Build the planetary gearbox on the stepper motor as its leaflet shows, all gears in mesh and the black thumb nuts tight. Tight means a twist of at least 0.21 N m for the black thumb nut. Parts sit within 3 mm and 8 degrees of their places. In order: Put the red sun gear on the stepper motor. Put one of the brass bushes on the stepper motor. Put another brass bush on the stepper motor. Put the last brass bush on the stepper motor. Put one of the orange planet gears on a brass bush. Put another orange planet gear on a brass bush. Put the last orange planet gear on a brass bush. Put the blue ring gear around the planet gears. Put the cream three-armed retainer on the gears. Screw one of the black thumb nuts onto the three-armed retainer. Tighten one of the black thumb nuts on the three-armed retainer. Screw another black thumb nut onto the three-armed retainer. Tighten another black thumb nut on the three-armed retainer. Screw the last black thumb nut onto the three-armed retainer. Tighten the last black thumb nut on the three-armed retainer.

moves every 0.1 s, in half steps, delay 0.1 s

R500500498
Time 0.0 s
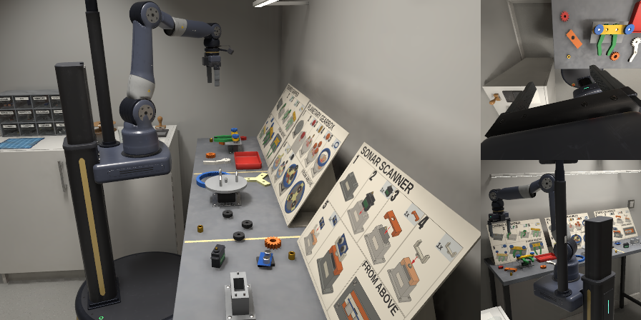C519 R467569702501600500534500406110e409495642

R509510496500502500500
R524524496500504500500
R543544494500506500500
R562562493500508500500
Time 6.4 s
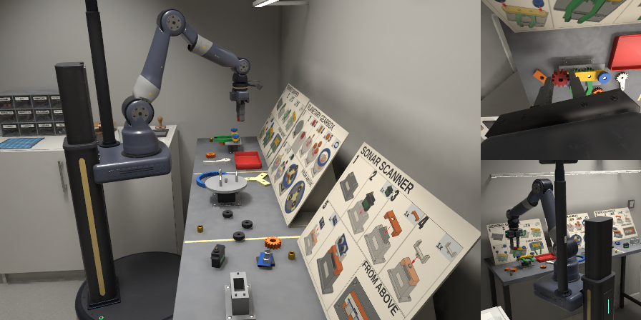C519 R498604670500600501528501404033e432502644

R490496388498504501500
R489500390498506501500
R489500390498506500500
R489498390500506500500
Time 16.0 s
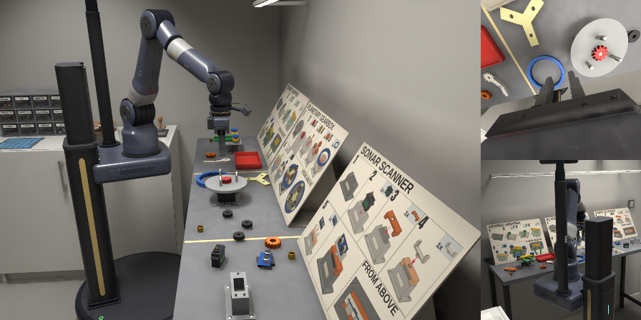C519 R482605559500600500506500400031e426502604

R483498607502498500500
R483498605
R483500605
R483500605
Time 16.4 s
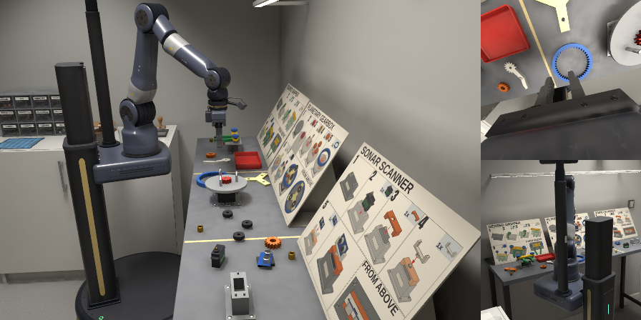C519 R479605579500600500506500400031e421498613

R483498607
R485498608
R485500606500498500500
R484500603
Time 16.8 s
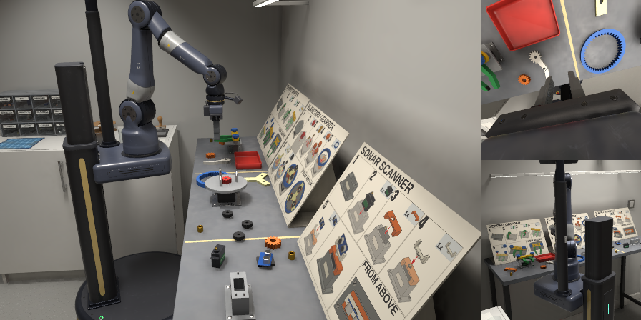C519 R476605603500600500507500400031e413495623

R483498605
R485498606
R487500606
R487500606
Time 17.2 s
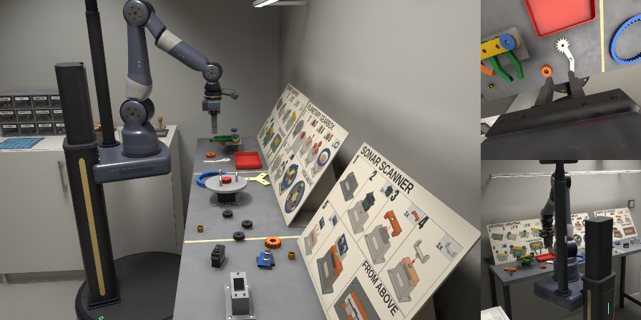C519 R472605629500600499507499400031e406494629

R485500606
R486498604502498500500
R487498608
R487502606
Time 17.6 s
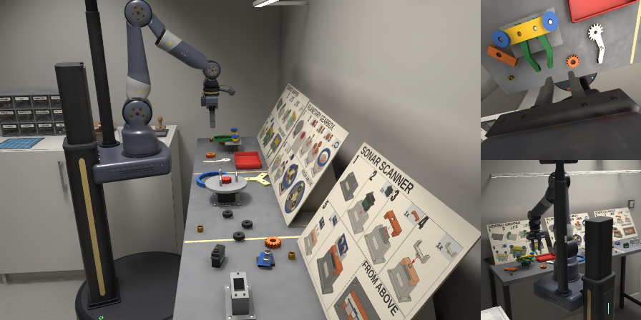C519 R469605649500600499508499400031e405494631

R487506606
R487512606
R488518604
R486534602
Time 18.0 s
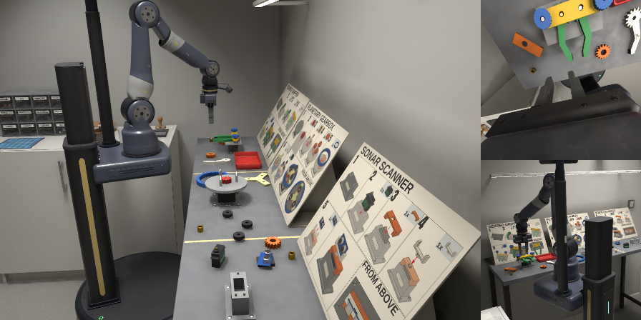C519 R465608674500600500508500400031e411495639

R488548594
R493566577500498500500
R494576554
R498572532
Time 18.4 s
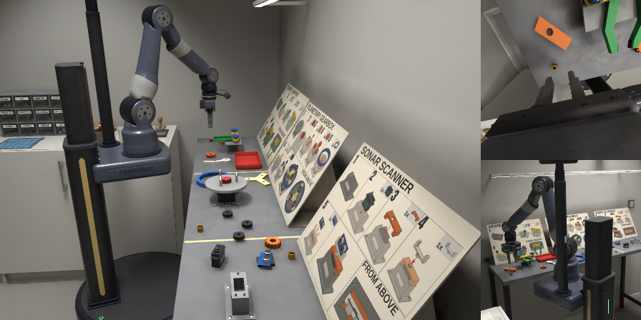C519 R463619690500600499509499400031e418498649

R501554513
R501534502
R500518498
hold
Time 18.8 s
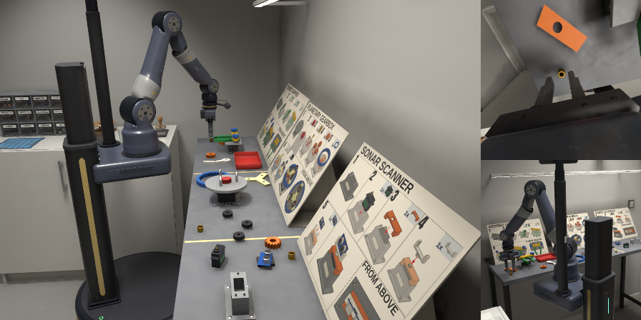C519 R463630693500600499509499400031e426503658

R499502498
hold
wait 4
R501498496
hold
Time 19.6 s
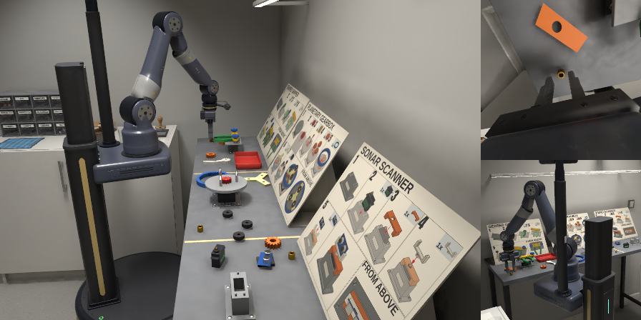C519 R463630693500600500509500400031e426504658

hold
hold
R500512498
R501524496502500500492
R501524496
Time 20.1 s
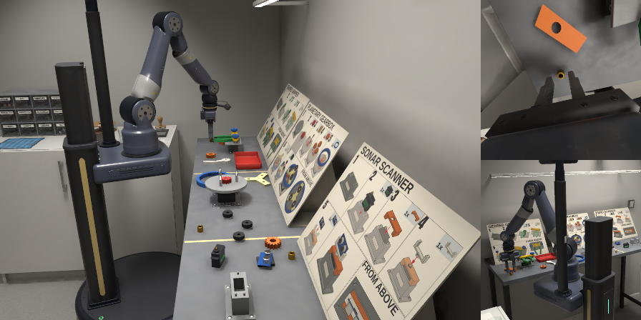C519 R463631693500600500509500400031e427504658

R501518496
hold
R500502498
hold
